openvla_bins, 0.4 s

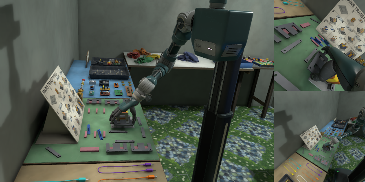R -61 167 1257, -8 93 36, -96 3 -28, 96, tips 22 6 125, 23 124 114, 3 110 123, -14 125 114, -28 103 103. Base. Camera 644, 7 -93 -35

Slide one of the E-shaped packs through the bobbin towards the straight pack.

128 128 131 130 129 127 215 128 128 128 128 128 128 128 128 128 128 128 128 128 128 128 128 128 128
